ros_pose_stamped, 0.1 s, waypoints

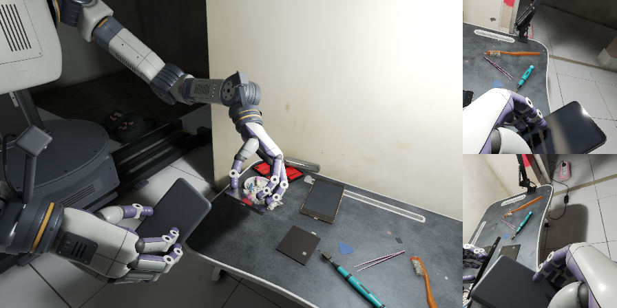R 671 -59 378, -8 85 -52, 97 -6 -25, 50, tips 17 15 125, 21 71 125, 3 88 126, -13 86 121, -27 78 109. L 730 114 361, 5 -80 -60, -97 -19 17, 48, tips 17 -17 124, 21 -71 124, 3 -89 126, -13 -87 122, -27 -78 109. Camera 931 -235 692, -48 70 -53, 82 57 0
right_pose: {position: {x: 0.6712, y: -0.0586, z: 0.3780}, orientation: {x: -0.674, y: -0.552, z: -0.273, w: 0.407}}
right_gripper: {position: 0.0500}
right_thumb: {thumb_x: 0.0167, thumb_y: 0.0148, thumb_z: 0.1246}
right_index: {index_x: 0.0210, index_y: 0.0714, index_z: 0.1245}
right_middle: {middle_x: 0.0033, middle_y: 0.0881, middle_z: 0.1260}
right_ring: {ring_x: -0.0128, ring_y: 0.0861, ring_z: 0.1214}
right_little: {little_x: -0.0275, little_y: 0.0781, little_z: 0.1090}
left_pose: {position: {x: 0.7298, y: 0.1139, z: 0.3609}, orientation: {x: 0.717, y: -0.537, z: 0.289, w: 0.339}}
left_gripper: {position: 0.0479}
left_thumb: {thumb_x: 0.0168, thumb_y: -0.0173, thumb_z: 0.1244}
left_index: {index_x: 0.0209, index_y: -0.0711, index_z: 0.1244}
left_middle: {middle_x: 0.0029, middle_y: -0.0894, middle_z: 0.1260}
left_ring: {ring_x: -0.0127, ring_y: -0.0874, ring_z: 0.1220}
left_little: {little_x: -0.0272, little_y: -0.0779, little_z: 0.1091}

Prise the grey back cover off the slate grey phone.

right_pose: {position: {x: 0.6696, y: -0.0631, z: 0.3730}, orientation: {x: -0.680, y: -0.579, z: -0.254, w: 0.371}}
right_gripper: {position: 0.0348}
right_thumb: {thumb_x: 0.0159, thumb_y: 0.0286, thumb_z: 0.1226}
right_index: {index_x: 0.0210, index_y: 0.0715, index_z: 0.1245}
right_middle: {middle_x: 0.0040, middle_y: 0.0759, middle_z: 0.1246}
right_ring: {ring_x: -0.0126, ring_y: 0.0830, ring_z: 0.1211}
right_little: {little_x: -0.0272, little_y: 0.0775, little_z: 0.1089}
left_pose: {position: {x: 0.7348, y: 0.1133, z: 0.3545}, orientation: {x: 0.721, y: -0.569, z: 0.261, w: 0.297}}
left_gripper: {position: 0.0337}
left_thumb: {thumb_x: 0.0163, thumb_y: -0.0290, thumb_z: 0.1225}
left_index: {index_x: 0.0210, index_y: -0.0710, index_z: 0.1244}
left_middle: {middle_x: 0.0039, middle_y: -0.0777, middle_z: 0.1246}
left_ring: {ring_x: -0.0122, ring_y: -0.0842, ring_z: 0.1220}
